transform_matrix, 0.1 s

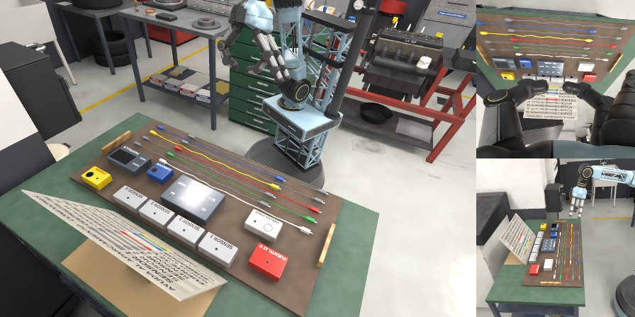R 658 316 383, 25 12 -96, -45 89 0, 24, tips 0 -25 158, 30 125 157, 0 22 160, -30 125 157. Base. Camera 1078 890 704, -44 -58 -68, -83 56 5
matrix: -0.859 -0.450 0.246 0.658 -0.433 0.893 0.119 0.316 -0.274 -0.004 -0.962 0.383; gripper: 0.024; thumb: 0.000 -0.025 0.158; index: 0.030 0.125 0.157; middle: 0.000 0.022 0.160; ring: -0.030 0.125 0.157
base: 0.000 0.000 0.000

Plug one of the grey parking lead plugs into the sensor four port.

matrix: -0.878 -0.418 0.235 0.654 -0.396 0.908 0.136 0.323 -0.270 0.027 -0.962 0.378; index: 0.030 0.125 0.156; middle: 0.000 0.023 0.160; ring: -0.030 0.125 0.156
